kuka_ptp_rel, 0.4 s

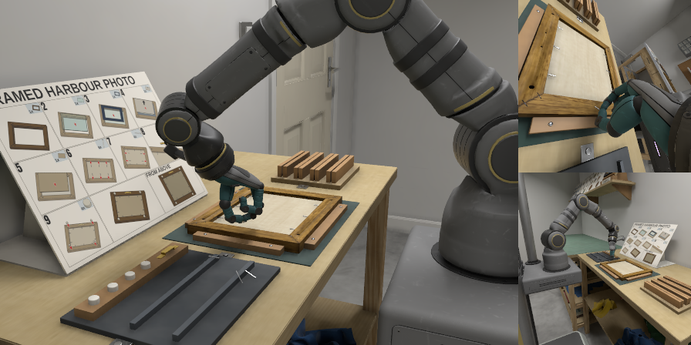R joints -17 35 -5 93 -19 82 148, 434 10 39, -1 0 -100, -62 -78 0, 0, tips 15 34 90, 16 44 91, 6 37 55. Torso joints 538. Base. Camera 88 725 352, 39 -88 -27, -91 -40 0

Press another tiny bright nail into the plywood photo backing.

PTP_REL {A1 8.69, A2 4.64, A3 -4.93, A4 -7.38, A5 5.39, A6 3.61, A7 0.09}
